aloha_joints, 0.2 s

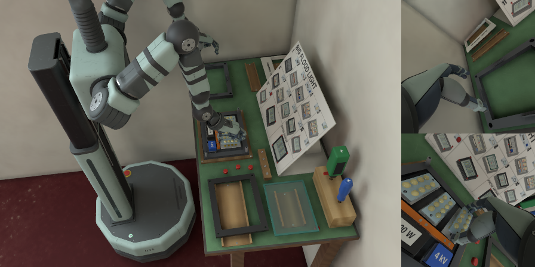R joints 129 -10 7 129 11 34 22, 439 -164 835, -3 1 -100, 99 -10 -3, 69, tips 12 1 104, 20 85 106, 5 80 105, -8 34 51. L joints 143 18 -4 133 8 29 -6, 444 281 892, 0 -1 -100, -98 -18 0, 76, tips 13 5 105, 20 -83 105, 5 -83 106, -8 -34 55. Torso joints 713. Base. Camera 258 -968 1869, 6 64 -77, 98 -18 -8
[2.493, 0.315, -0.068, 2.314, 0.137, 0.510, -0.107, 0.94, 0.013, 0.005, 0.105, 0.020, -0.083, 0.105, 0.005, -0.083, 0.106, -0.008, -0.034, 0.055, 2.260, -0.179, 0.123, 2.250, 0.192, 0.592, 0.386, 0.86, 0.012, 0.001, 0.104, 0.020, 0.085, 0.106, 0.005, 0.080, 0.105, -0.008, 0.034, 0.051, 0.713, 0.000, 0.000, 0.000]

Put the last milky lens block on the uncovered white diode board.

[2.492, 0.315, -0.067, 2.314, 0.137, 0.510, -0.107, 0.94, 0.014, 0.004, 0.105, 0.020, -0.083, 0.105, 0.005, -0.083, 0.106, -0.008, -0.034, 0.056, 2.232, -0.176, 0.115, 2.248, 0.189, 0.624, 0.385, 0.67, 0.012, 0.004, 0.105, 0.020, 0.084, 0.106, 0.005, 0.075, 0.105, -0.008, 0.035, 0.051, 0.713, 0.000, 0.000, 0.000]
